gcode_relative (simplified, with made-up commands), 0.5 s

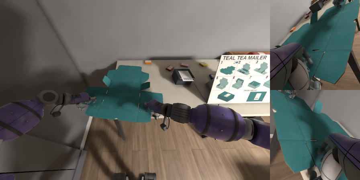R 421 -94 -1, 9 8 -99, 78 61 12, 28, tips 16 17 106, 16 76 108, 6 44 75, -10 40 66. L 469 295 -2, 8 -10 -99, -61 78 -12, 28, tips 16 -17 107, 16 -77 107, 6 -43 74, -10 -40 66. Base. Head 0 50. Camera 166 0 520, 64 0 -77, 0 -100 0

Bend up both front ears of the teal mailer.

T1 G91 G1 X2.9 Y7.1 Z0.6 A0.0 B0.0 C0.0 S27.8
T2 G91 G1 X-3.1 Y-16.7 Z0.0 A0.1 B0.0 C0.5 S28.0
